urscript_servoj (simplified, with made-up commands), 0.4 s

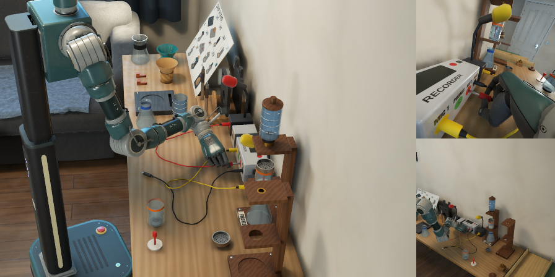R joints 14 13 -25 77 -44 -99 130, 510 -306 790, 35 -42 -84, -27 -90 34, 2, tips 18 34 106, 18 57 108, 7 45 63, -10 43 56, -22 42 51. Torso joints 783. Base. Camera -358 -1776 2175, 38 71 -59, 90 -44 4
servoj([0.2371, 0.2263, -0.4385, 1.3401, -0.7600, -1.7219, 2.2723])
rq_move(249)
set_thumb([0.018, 0.034, 0.106])
set_index([0.018, 0.057, 0.108])
set_middle([0.007, 0.045, 0.063])
set_ring([-0.010, 0.043, 0.056])
set_little([-0.022, 0.042, 0.051])
set_torso([0.783])
set_base([0.000, 0.000, 0.0000])

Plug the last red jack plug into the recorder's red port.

servoj([0.2583, 0.2223, -0.4345, 1.3116, -0.7569, -1.7092, 2.2708])
rq_move(255)
set_thumb([0.018, 0.039, 0.103])
set_index([0.020, 0.050, 0.104])
set_ring([-0.010, 0.042, 0.056])
set_little([-0.021, 0.042, 0.051])
set_base([0.000, 0.000, -0.0003])
